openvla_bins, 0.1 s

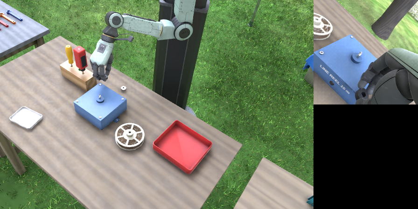R -250 -141 1327, -8 67 74, -46 63 -63, 19, tips 19 37 149, 31 75 150, 8 75 149, -14 50 70. Camera 1021, 7 -67 -74

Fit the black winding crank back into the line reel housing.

127 137 111 130 121 119 10 128 128 128 128 128 128 128 128 128 128 128 128
